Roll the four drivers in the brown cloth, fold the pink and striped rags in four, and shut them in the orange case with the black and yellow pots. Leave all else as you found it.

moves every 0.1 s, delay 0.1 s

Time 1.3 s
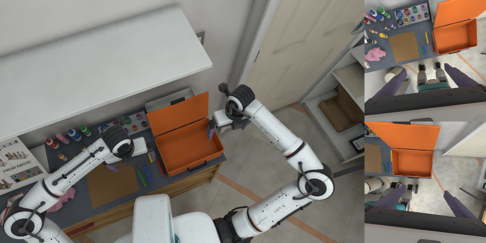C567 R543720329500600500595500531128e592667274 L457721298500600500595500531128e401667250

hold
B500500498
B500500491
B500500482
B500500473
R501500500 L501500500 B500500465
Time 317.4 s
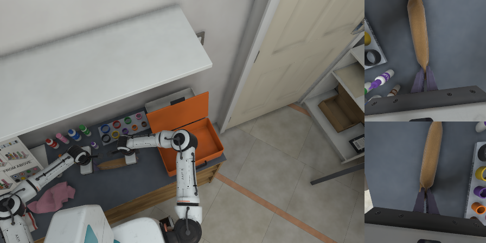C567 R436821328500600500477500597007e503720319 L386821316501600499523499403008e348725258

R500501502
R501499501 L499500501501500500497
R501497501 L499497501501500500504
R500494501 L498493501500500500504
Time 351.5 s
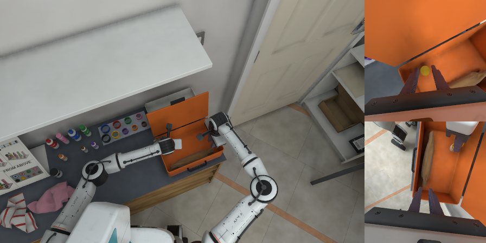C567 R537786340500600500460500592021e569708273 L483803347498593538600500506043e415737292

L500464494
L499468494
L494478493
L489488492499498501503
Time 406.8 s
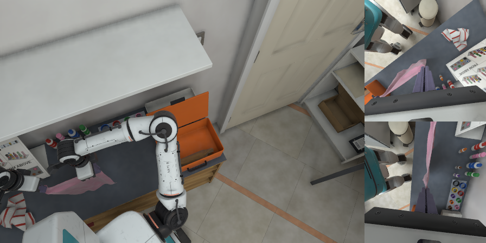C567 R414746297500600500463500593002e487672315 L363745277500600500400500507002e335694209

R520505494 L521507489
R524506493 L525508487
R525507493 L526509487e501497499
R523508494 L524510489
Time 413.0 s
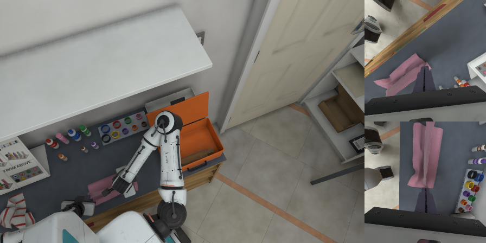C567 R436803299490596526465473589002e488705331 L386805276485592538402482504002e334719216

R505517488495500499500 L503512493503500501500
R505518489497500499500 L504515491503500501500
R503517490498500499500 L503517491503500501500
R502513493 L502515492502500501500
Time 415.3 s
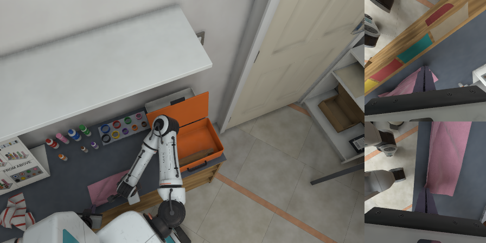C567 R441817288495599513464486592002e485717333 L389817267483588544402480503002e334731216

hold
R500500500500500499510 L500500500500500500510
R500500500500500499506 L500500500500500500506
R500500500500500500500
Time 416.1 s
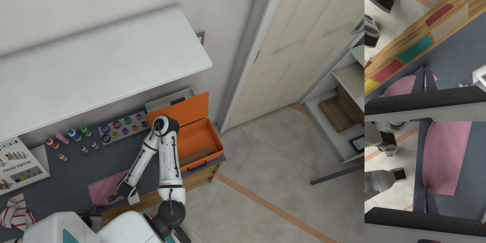C567 R441817287495599512464487592006e485717333 L390817266483588544402480503006e334731216

R502498493497500499500 L503498493499500500500
R502497493497500499503 L503497494499500500503
R503495493496500499500 L503494494498500499500
R502491494496500499506 L502491494496500499507
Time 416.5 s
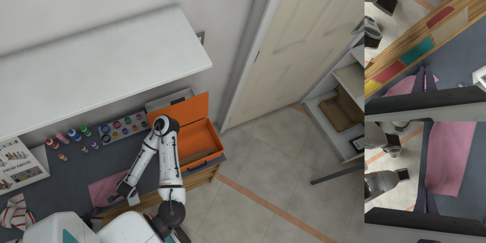C567 R442817284497600508464491593006e485717333 L391817263483588543402480503006e334731216

R502487496497500499500 L502488496495500498500
R502485499497500498509 L502485498493500497508
R501480502497500498500 L501480501491500497500
R501476505498500499504 L500476506490500497504
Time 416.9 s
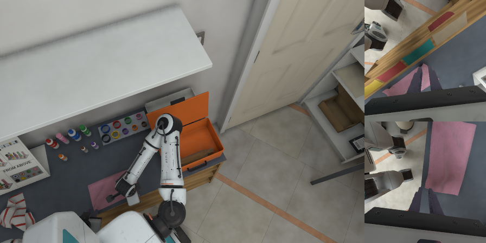C567 R443811283499600503464497593021e488713333 L392812261486592537402483504021e333726216

R501478506498500500500 L500477507491500497500
R500484505 L501483505494500497500
R500491503 L501491503
R500497501500500499500
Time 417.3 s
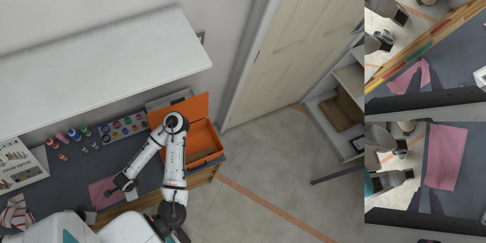C567 R443802285499600500464500593025e495708332 L392802263490596525401488506025e333717216

R500500500
hold
hold
hold
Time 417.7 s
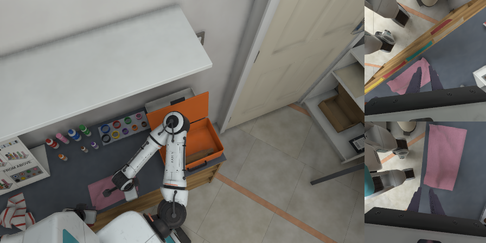C567 R443802285500600500464500593025e495707332 L392802264491596525401489506025e333716216

R497504505500500500496e499498500 L499504505497497499496
R492507511 L498507512495494497500
R488510518500500500494 L497510519493491496494
R486513521 L498513523492489496500
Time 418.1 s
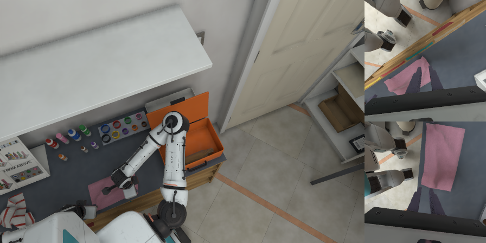C567 R441804288500600500464500593025e495707332 L391804267492598519400492501025e334717217

R485514523500500500494 L498514525491488495500
R485514523 L498514525491488495494
R486514521500500501495 L498514524493489495500
R487514520 L498514522494490496496
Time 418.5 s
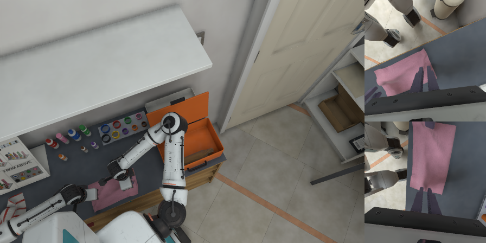C567 R434810298501600500464501593008e493711333 L390810278497600504401498484013e339722224

R489515518501500500497 L497515519497492498500
R490515515 L497515516500493500497
R493514510e494504501 L497514512501495500500
R495512508e494504500 L498512508501497500500
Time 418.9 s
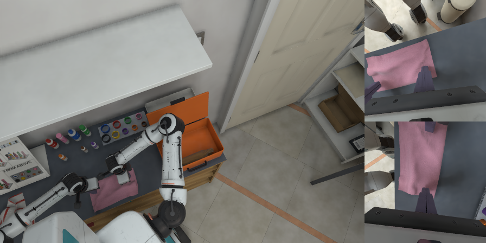C567 R429816305501600500464500593000e490714333 L389816285500600500404500472000e343728229

R497510505e496505500 L498510505501498500500
R499508502e497505500 L499508503
R499505502e498503500 L499505504500500500500
R499503503 L498503506
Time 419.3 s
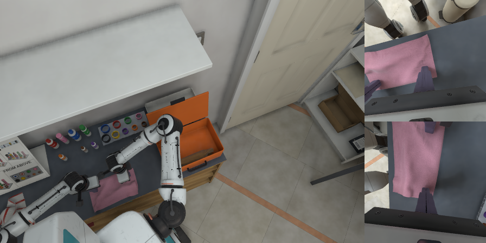C567 R428820307501600500463500593000e488716333 L388820287500600500405500470000e344731230

R499501504 L498501507
R498500505 L497500508
R498500505 L497500509
R498500505 L497500509
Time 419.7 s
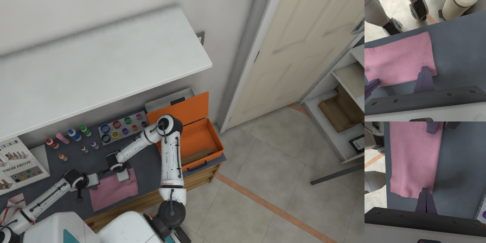C567 R428821309500600500464500593000e488716333 L387821291500600500405500470000e346732231

R498499505 L497499508
R498497505 L497497507
R499491503 L498491505
R501484501500500500508 L498485502500500500508e498488499
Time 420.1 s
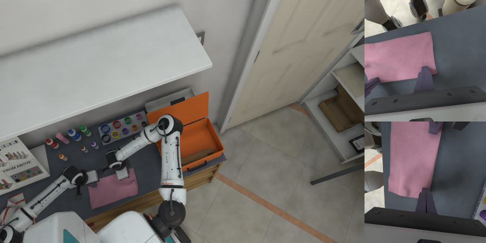C567 R427820311500600500464500593000e488716333 L386820294500600500405500470000e347732233

R505477497 L496477496
R508473494500500500510 L494473492500500500510
R508476494 L495477492
R506483496 L496483495
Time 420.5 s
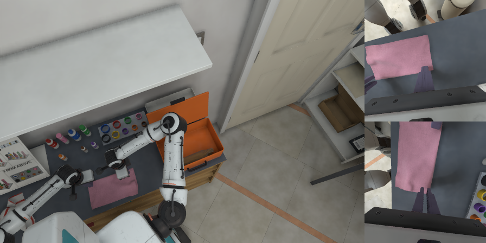C567 R429810309500600501464499593010e493711333 L384810292500600500405500470008e345726231

R503492498 L498491497
hold
hold
hold
hold
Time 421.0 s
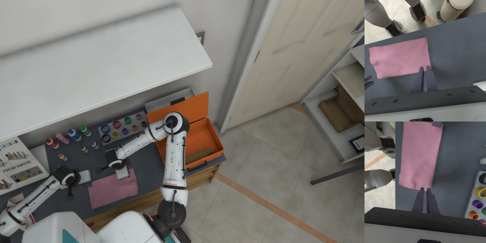C567 R430807309500600500464500593010e495709332 L383807291500600500405500470010e343724229

hold
R497500498500504500504 L492498497500500501504
R493500495500509500500 L483495492
R489500493500513500500e487497500 L475491488
R487500491500516500506e482496499 L470489486500500499506e481491478
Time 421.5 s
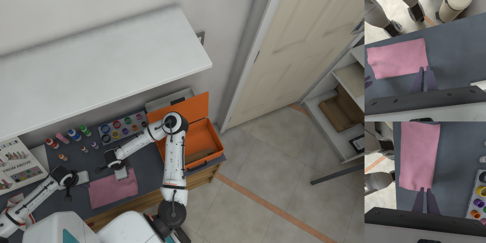C567 R429807308500600500470500595010e493710333 L380806289499600500405499470010e341723227

R486500490500518500500 L468490485
R485500490500519500500 L469491485
R485500490500518500500 L470492485
R484500490500518501504 L471493486500500501504
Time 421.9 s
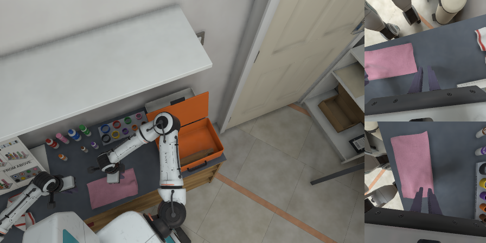C567 R423807303501600500496500600016e485709332 L367801283500600500405500470016e334720216

R484500489500518501500 L473496487
R484500489500518500500 L473498487
R483500489500518500500 L473500487e492497481
R482501489500518500504e480499496 L473500487499500500504e493497482
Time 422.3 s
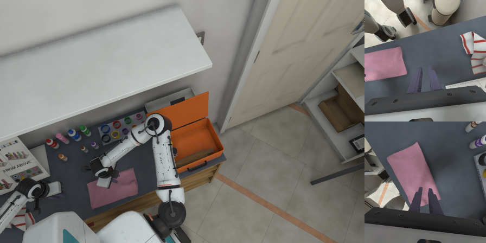C567 R416807299500600500523500597020e477710331 L355799277500600501405500470020e329719207

R482501489500518500500e479499495 L474499487e493499482
R480501489500518501500e479500494 L474500487e493500482
R480502488500518501500 L473501487e494501481
R480502488500518500503 L474500488500499500503e495500482
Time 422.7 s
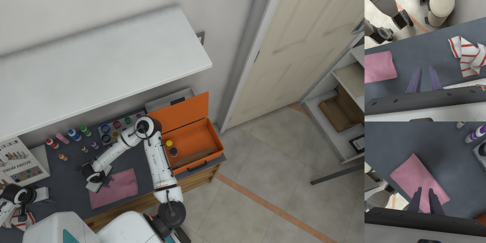C567 R408807294500600500548500588024e467710329 L343799271500600500405500470024e326719199

R480503488500518500500 L476500488e496499484
R481504489500518500500 L478500489500500500500
R482504490500518501500 L481499491
R483504489500518501503 L484500493500500500503
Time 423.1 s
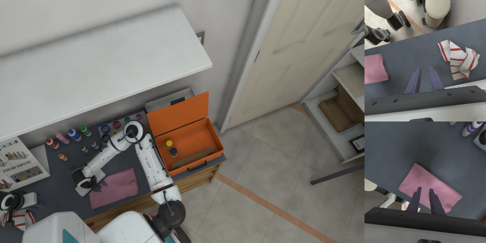C567 R400808288501600500570499571027e458711325 L333799265500600500405500469027e324719192

R483505490500518501500 L487500495
R484506491500517500500 L491500496
R486510493500514500500 L494500497
R488515493500512501500 L495500499
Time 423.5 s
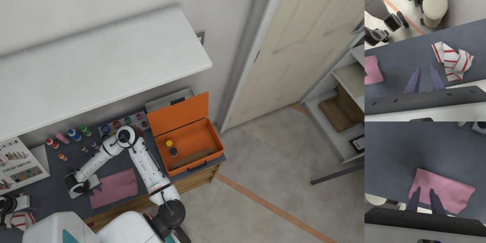C567 R392811284500600500587500550030e450714321 L327799263500600500405500469030e324719188

R491515495500509501500 L497500500
R494511497500506500500 L499500500
R497505499
hold
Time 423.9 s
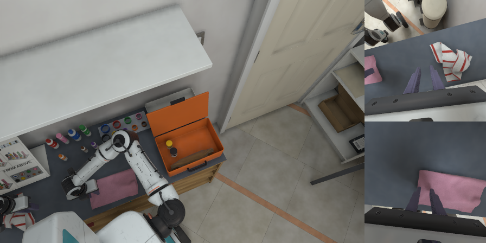C567 R388816282500600500593500537030e446718318 L326799262500600500405500470030e324719188

hold
R501504501
R502508502
R502510502e500502500
